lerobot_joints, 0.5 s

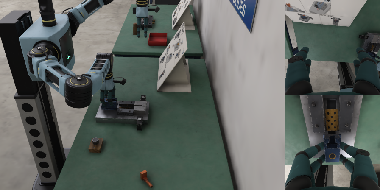R joints 85 51 -95 137 -99 86 0, 316 -133 77, 0 0 -100, -7 -100 0, 28, tips 19 -23 130, 19 22 130, -19 22 130, -19 -23 131. L joints 120 43 -97 91 -68 103 -41, 478 200 310, 0 0 -100, 0 -100 0, 112, tips 19 66 131, 19 -66 131, -19 -66 131, -19 66 131. Torso joints 676. Base. Camera 511 -1253 847, -2 84 -55, 100 2 -1
{"right_j1.pos": 84.7, "right_j2.pos": 51.3, "right_j3.pos": -95.0, "right_j4.pos": 136.6, "right_j5.pos": -99.1, "right_j6.pos": 86.3, "right_j7.pos": -0.1, "right_grip.pos": 25, "right_thumb_x.pos": 18.6, "right_thumb_y.pos": -22.8, "right_thumb_z.pos": 129.8, "right_index_x.pos": 18.6, "right_index_y.pos": 21.9, "right_index_z.pos": 130.4, "right_middle_x.pos": -18.6, "right_middle_y.pos": 22.0, "right_middle_z.pos": 130.3, "right_ring_x.pos": -18.6, "right_ring_y.pos": -22.7, "right_ring_z.pos": 130.5, "left_j1.pos": 120.4, "left_j2.pos": 43.2, "left_j3.pos": -97.4, "left_j4.pos": 90.7, "left_j5.pos": -67.6, "left_j6.pos": 103.2, "left_j7.pos": -41.4, "left_grip.pos": 100, "left_thumb_x.pos": 18.6, "left_thumb_y.pos": 66.1, "left_thumb_z.pos": 131.0, "left_index_x.pos": 18.6, "left_index_y.pos": -66.1, "left_index_z.pos": 131.1, "left_middle_x.pos": -18.6, "left_middle_y.pos": -66.1, "left_middle_z.pos": 131.0, "left_ring_x.pos": -18.6, "left_ring_y.pos": 66.1, "left_ring_z.pos": 131.0, "t1.pos": 676.0, "forward.pos": 0.0, "left.pos": 0.0, "turn_left.pos": 0.0}

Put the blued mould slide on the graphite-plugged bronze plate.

{"right_j1.pos": 84.0, "right_j2.pos": 51.4, "right_j3.pos": -95.5, "right_j4.pos": 136.7, "right_j5.pos": -100.2, "right_j6.pos": 85.9, "right_j7.pos": 0.0, "right_grip.pos": 12, "right_thumb_x.pos": 18.6, "right_thumb_y.pos": 6.2, "right_thumb_z.pos": 116.7, "right_index_x.pos": 18.6, "right_index_y.pos": -21.7, "right_index_z.pos": 102.6, "right_middle_x.pos": -18.6, "right_middle_y.pos": -21.0, "right_middle_z.pos": 102.3, "right_ring_x.pos": -18.6, "right_ring_y.pos": 20.8, "right_ring_z.pos": 102.8, "left_j1.pos": 120.5, "left_j2.pos": 43.3, "left_j3.pos": -97.4, "left_j4.pos": 90.8, "left_j5.pos": -67.6, "left_j6.pos": 103.2, "left_j7.pos": -41.3, "left_grip.pos": 100, "left_thumb_x.pos": 18.6, "left_thumb_y.pos": 66.1, "left_thumb_z.pos": 131.0, "left_index_x.pos": 18.6, "left_index_y.pos": -66.1, "left_index_z.pos": 131.1, "left_middle_x.pos": -18.6, "left_middle_y.pos": -66.1, "left_middle_z.pos": 131.0, "left_ring_x.pos": -18.6, "left_ring_y.pos": 66.1, "left_ring_z.pos": 131.0, "t1.pos": 676.3, "forward.pos": 0.0, "left.pos": 0.0, "turn_left.pos": 0.0}
